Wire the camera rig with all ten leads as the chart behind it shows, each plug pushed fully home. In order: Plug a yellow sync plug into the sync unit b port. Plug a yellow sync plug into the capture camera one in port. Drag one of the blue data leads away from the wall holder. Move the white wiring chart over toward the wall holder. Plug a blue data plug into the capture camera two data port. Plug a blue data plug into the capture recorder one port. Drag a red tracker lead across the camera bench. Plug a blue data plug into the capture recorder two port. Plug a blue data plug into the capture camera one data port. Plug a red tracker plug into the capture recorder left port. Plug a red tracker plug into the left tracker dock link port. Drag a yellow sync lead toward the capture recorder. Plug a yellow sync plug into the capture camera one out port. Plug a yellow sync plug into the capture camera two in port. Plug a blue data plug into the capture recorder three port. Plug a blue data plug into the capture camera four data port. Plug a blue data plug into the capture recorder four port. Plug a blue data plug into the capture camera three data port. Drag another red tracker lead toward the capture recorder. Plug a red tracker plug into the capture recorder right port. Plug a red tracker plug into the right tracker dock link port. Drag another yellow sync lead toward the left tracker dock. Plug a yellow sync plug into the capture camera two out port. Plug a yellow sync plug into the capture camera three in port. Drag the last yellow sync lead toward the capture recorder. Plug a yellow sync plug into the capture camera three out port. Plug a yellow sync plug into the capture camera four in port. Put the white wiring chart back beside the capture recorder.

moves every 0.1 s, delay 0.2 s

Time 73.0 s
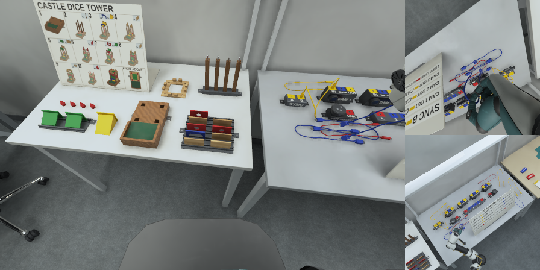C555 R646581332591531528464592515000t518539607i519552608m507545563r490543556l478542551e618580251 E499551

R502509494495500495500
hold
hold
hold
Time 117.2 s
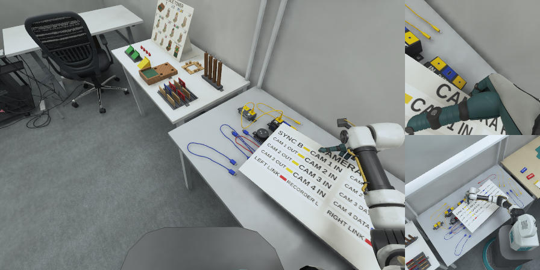C551 R637653339480596481571527565053t592475585i520543615m505544615r491538558l479537554e603605254 E499551

R487472488501500499500i500492495m500499499
R487475489i499496499m500501501
R488479490i500501503
R490482491501500500500i501506505
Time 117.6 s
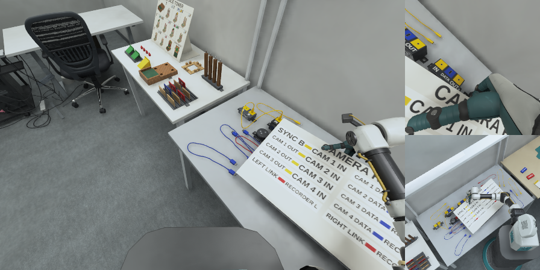C551 R632643335482597483572525565048t592475585i520535610m505541612r491538558l479537554e610598246 E499551

R492487493i502509506
Ri502508503
Ri500505500
R499498500i499498497m500498498
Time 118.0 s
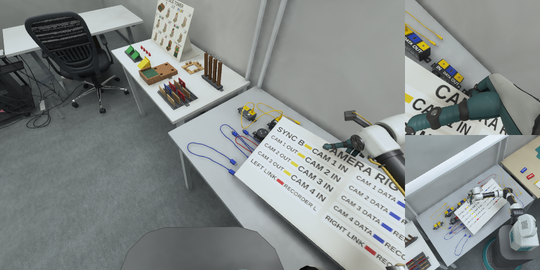C551 R629638333482597484572524565053t592475585i521543617m505544615r491538558l479537554e615590242 E499551

Ri499495497m500497496
Ri499495498m500495495
R499497501i499493497m500495495 B499501499
R499498504500499499500i499492496 B498502498
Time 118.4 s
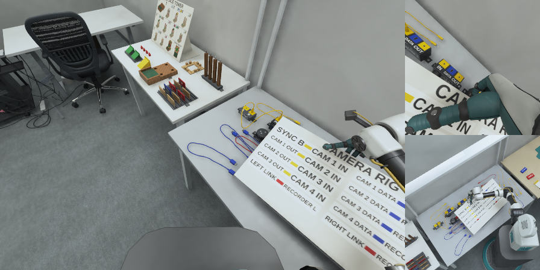C551 R629638332482597484572524565053t592475585i521543615m505543614r491538558l479537554e615590242 E499551

R499498507i500496498m500497498 B497503496
R499497510500498500500m500500502 B495505494
R500497513i500503501m500504505 B493507493
R500497516500498500500i500505501m500506506 B492508492
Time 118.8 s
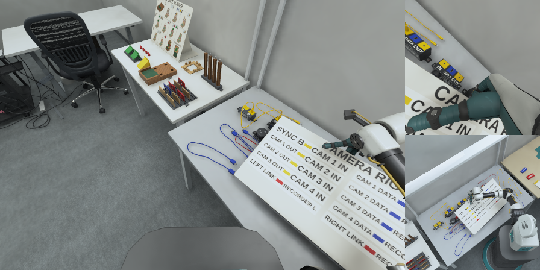C551 R629638334482597484571524566048t592475585i520537613m505540611r491538558l479537554e611595245 E499551

R499498518500498499500i500505501m500503502 B492509490
R499498521500497499500i501501499m500500499 B491509489
R500498523i500496498 B489510488
R500497525500497500500i499491495m500497496 B488511488
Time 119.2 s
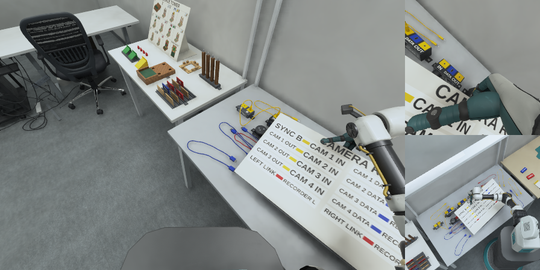C551 R630638341483597483569524568055t592475585i520544616m505545616r491538558l479537554e604602255 E499551

R500497525500497500500i499492496m500496495 B488512487
R498497525501497500500i499492496m500497497 B489512487
R498498525501497499500i499493497m500500501 B489512486
R499498525500497499500i500496499m500501502 B488512486
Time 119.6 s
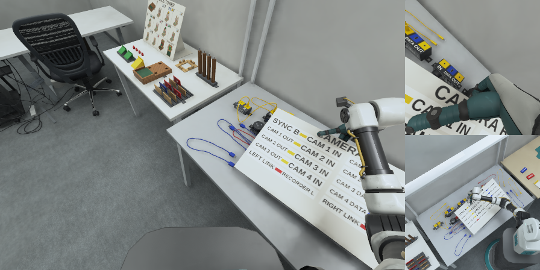C551 R630638351483597482566525570050t592475585i520538613m505541612r491538558l479537554e596605268 E499551

R499498525500497500500i500500501m500502502 B488512487
R498498523i500505502m500501501 B489511488
R497498521501498499500i500507502 B490510488
R498498520500498499500i500507501 B490509489
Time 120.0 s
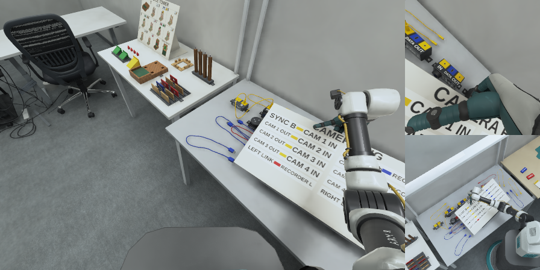C552 R630638361484597481564525573050t592475585i520537614m505542614r491538558l479537554e589602280 E499551

R499498519500498499500i501505501 B491509490
R498497515501498500500i501500498m500498498 B493508492
R498497512501498500500i500496498m500497497 B494506493
R498497510i500495498m500495496 B495504495
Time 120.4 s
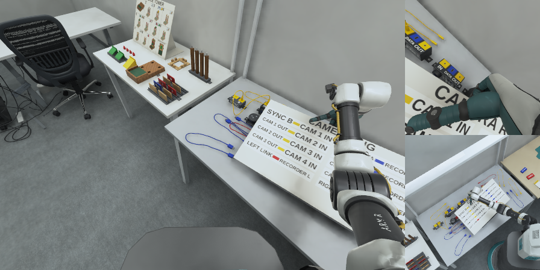C551 R630638369485597481562525575055t592475585i520545616m505544615r491538558l479537554e585598289 E499551

R499497507i499493499m501495496 B496503496
R499497503i499493499
Ri499493498
Ri499495497m500500499
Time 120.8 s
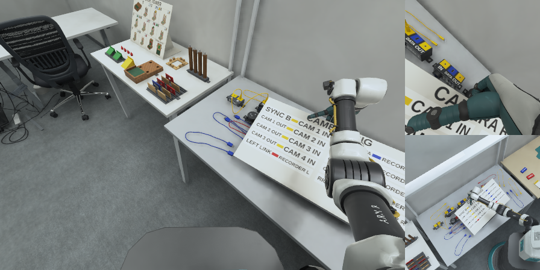C552 R630638372484597481560524576050t592475585i520539615m505541613r491538558l479537554e584595293 E499551

Ri500500498m499503502
Ri500506501m499506504
Ri501507502m499503503
Ri500507501m500500501
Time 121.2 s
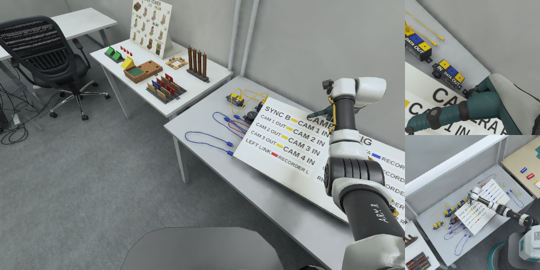C552 R630638372485597481561524576050t592475585i520537614m505542613r491538558l479537554e583595293 E499551

Ri500502499m501497499
Ri500497497m501495497
Ri500491496m500494495
Rm500493493
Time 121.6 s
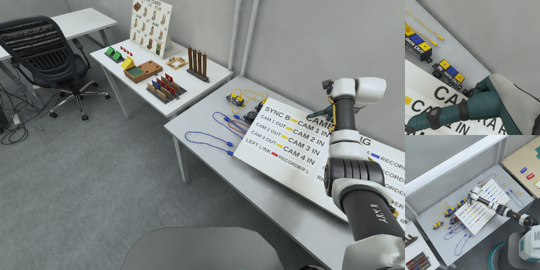C552 R630638373485597481561524576055t592475585i520545615m505544616r491538558l479537554e584595293 E499551

Ri499493499
Ri499494499m501499498
Ri499497500m500503501
R498497497500499500500i500501501m499507505
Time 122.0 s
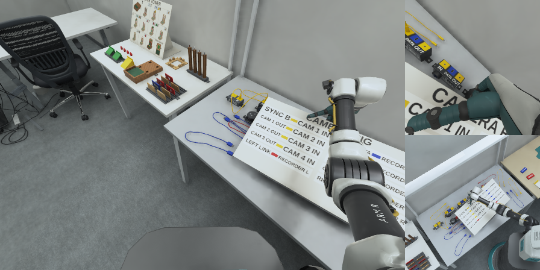C552 R630638372485597481561524576048t592475585i520537613m505539611r491538558l479537554e584595293 E499551

R495495495500497499500i501506501m499509507
R493492491501497499500i501507501m500503503
R490488487502498499500i500507501m500498499
R489484484502499498500i500502499
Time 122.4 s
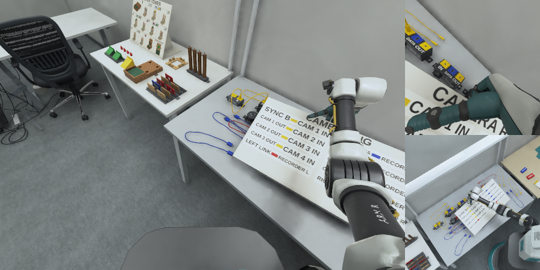C552 R629637372486597481559524577054t592475585i520541616m504547616r491538558l479537554e584597291 E499551

R486481481503500498500i499495496m501495497
R484479479503500498500i500490494m501493495
R482479476503500498500i500491496m502492494
R481479476503500498500i501493498m501494495
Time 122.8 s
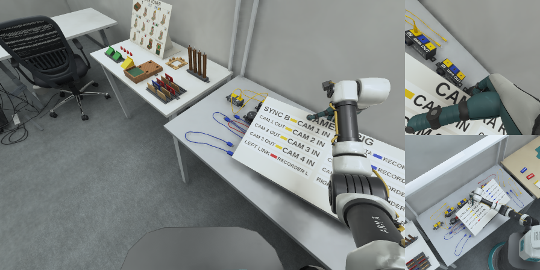C552 R625632366488598484559519578053t592475585i519543614m504543614r491538558l479537554e588604281 E499551

R482480476503500498500i500494499m500499499
R483482478503500499500i499497501m499504503
R485486480502500499500i500503503m499508506
R489490485501500499500i501508504m499505504
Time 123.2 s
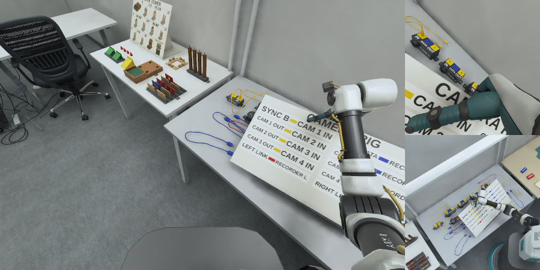C551 R619625358491599489560514579046t592475585i520535612m506538610r491538558l479537554e593607271 E499551

R494494492i501507502m500501501
Ri502507501
Ri500505500
Ri499499498m500498498
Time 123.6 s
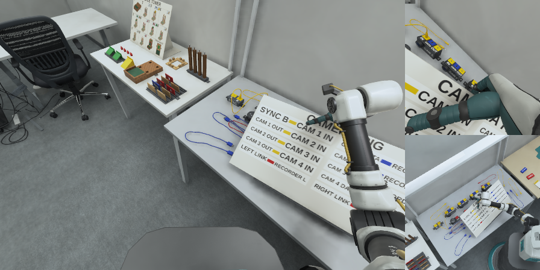C551 R615622353493599490560512579053t592475585i521543616m505544615r491538558l479537554e595608267 E499551

Rt495499506i499495498m500499500
Rt485503517m500500501
Rt485511519i500498501m500501501
Rt485516516m500499499
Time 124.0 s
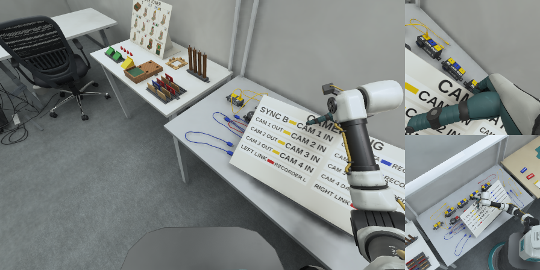C551 R615622353493599490560512579052t591477588i520543615m505543615r491538558l479537554e595608267 E499551

Rt484518514i499497498
Rt482511511i499494495m500499499
Rt481500507i500494494
Rt480501506i500494494
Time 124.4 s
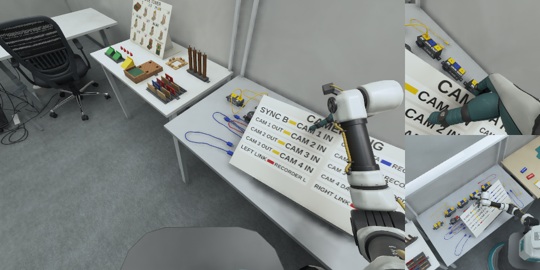C551 R615622353493599490560512579030t567497614i520541615m505543615r491538558l479537554e595607267 E499551

Rt480507505i500497497
Rt479509504i500501501
Rt481506503i500505505
Rt482503502i501506506
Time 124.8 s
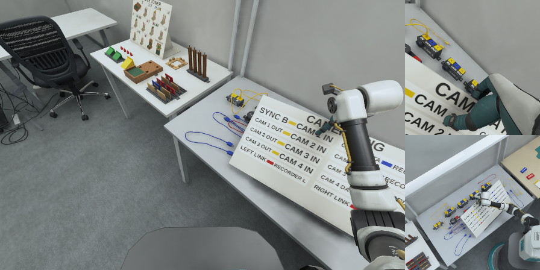C551 R615622353493599490560512579025t544500622i520535610m505543614r491538558l479537554e595608267 E499551

Rt484502501i501506505
Rt490501500
Ri500499499m500500499
R496496496i499497497m500499498
